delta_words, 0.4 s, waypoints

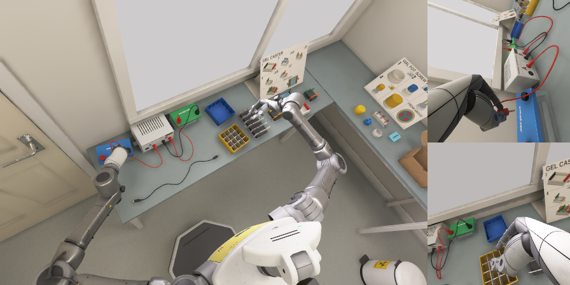R 391 1007 641, -59 70 -40, -13 41 90, 10, tips 16 32 134, 16 69 135, 7 47 80, -11 43 71. L -263 1085 414, -44 75 49, -53 22 -82, 0, tips 17 -39 134, 18 -61 135, 7 -48 68, -11 -47 60. Base. Camera 2029, 17 89 42, 98 -18 0

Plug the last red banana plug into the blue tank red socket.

R right 0 close 1t500500500i500500500m500500500r500500500 L left 71 down 18 near 3 tipnear 1 cw 9 tipleft 13t504464481i507536479m500500500r500500500 B500500500
